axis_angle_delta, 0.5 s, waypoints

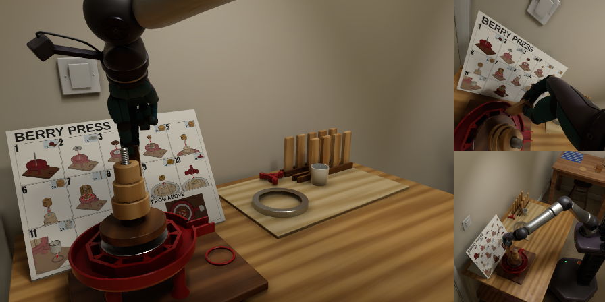R 677 237 250, 0 0 -100, 81 -59 0, 7, tips 15 35 123, 23 57 125, 6 57 125, -10 43 56, -22 42 51. Base. Camera 187 526 402, 64 -71 -29, -75 -66 -3

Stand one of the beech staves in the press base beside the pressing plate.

position: -0.7 0.6 -0.6; rotation: 0.24 -0.94 0.26 1.7; gripper: 0.0; thumb: 0.2 1.8 -0.6; index: -0.1 -0.8 -0.4; middle: 0.0 -0.8 -0.4; ring: 0.0 0.0 0.0; little: 0.1 -0.1 0.1
base: 0.0 0.0 0.0
